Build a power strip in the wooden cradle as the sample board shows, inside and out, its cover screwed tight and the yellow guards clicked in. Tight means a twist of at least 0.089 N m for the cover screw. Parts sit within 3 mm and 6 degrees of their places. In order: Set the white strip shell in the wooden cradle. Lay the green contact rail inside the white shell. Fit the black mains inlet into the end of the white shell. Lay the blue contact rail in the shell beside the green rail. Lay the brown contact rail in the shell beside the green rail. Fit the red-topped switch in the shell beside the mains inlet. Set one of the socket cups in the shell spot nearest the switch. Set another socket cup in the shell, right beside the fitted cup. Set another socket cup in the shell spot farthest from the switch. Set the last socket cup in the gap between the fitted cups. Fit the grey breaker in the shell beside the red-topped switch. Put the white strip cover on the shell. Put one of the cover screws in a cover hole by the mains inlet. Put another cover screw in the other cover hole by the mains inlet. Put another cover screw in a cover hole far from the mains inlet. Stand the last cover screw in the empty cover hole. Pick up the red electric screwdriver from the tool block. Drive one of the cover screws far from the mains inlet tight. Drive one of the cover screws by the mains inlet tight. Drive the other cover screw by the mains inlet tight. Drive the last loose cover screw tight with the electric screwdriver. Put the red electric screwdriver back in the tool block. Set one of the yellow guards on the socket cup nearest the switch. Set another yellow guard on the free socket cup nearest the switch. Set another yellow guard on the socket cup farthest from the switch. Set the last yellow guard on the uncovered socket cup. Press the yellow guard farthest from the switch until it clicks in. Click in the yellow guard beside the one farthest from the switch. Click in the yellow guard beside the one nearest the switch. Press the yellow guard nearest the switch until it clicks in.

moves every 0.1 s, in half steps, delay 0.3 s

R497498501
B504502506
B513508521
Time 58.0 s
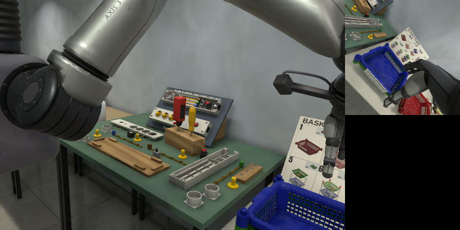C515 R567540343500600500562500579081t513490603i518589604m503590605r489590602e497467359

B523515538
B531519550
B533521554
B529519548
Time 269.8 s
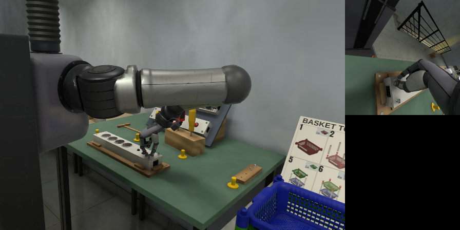C515 R484590455506600501400506503000t513531605i513549606m505537560r491535553e534518394

R497504501
R497504501
Re501508498
R497500501501500498500
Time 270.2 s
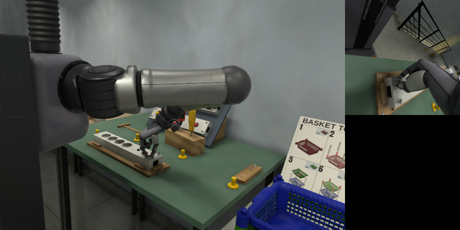C515 R484591454506600501400506503000t513531605i513549606m505537560r491535553e534518394

hold
Rt501502499
Rt500501500i500499500
Rt500499500i500501500
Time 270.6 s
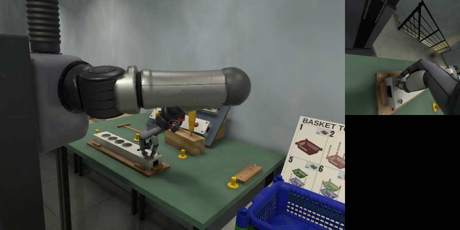C515 R484591455506600501400506503000t513531605i513549605m505537560r491535553e534519394

Rt500498500i500502500
Rt500496500i500504500
Rt500495500i500505500
R500500500t500495500i499504500m500500501r500500501
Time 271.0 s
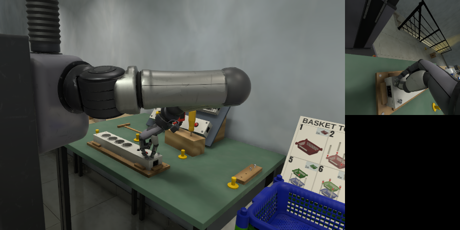C515 R484591455507600502400507503001t513530605i513550606m505537560r491535553e534519394

hold
Rm500500502r500499502
hold
hold
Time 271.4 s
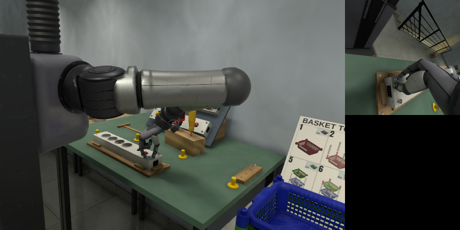C515 R484591455507600502400507503008t513525605i513554606m505537561r491535554e534519394

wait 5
R506480501500504500500
R522464501500512500500
R549460503500528500500
R575470504499544502500t500498500i500502500
R592482506499556502500
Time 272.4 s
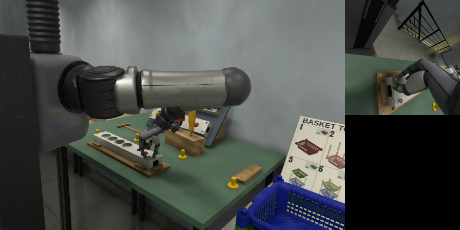C515 R484591455507600502400507503009t513524605i513555606m505537562r491534555e534519394

R598492507499562502500
R596498506499566502500
R596498506499568502500
R594498505502570501500
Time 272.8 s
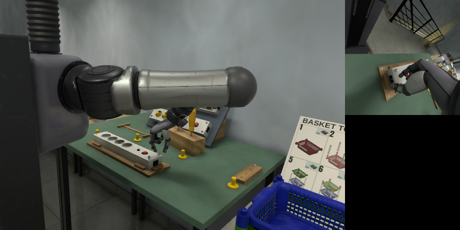C515 R493586455507600500402506520011t513523605i513556606m505537562r491534555e535518385

R592500505502570501500
R590500506502570501500
R588500505502570501500
R589498507502570501500
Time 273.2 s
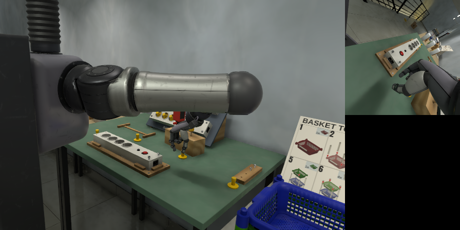C515 R512585456504600498420505559012t512522605i513557606m505537562r491534555e534520375

R587498507502572501500
R588498505502572501500
R588498505502572501500
R590498506502570501500
